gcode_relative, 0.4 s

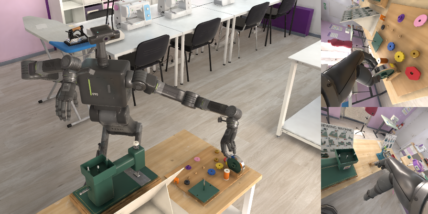R 503 9 461, 0 0 -100, 100 0 0, 96, tips 15 -12 123, 21 106 124, 4 106 125, -13 107 122, -28 104 102. L 282 772 122, 31 39 -87, -78 63 0, 33, tips 15 -23 124, 24 -71 125, 6 -71 125, -10 -40 66, -21 -39 59. Base. Camera 1722 621 1280, -84 -14 -52, -16 99 -1

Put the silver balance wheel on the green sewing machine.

T1 G91 G1 X0.3 Y0.1 Z-0.1
T2 G91 G1 X7.1 Y8.6 Z-18.3 A0.0 B0.0 C0.0 S33.4
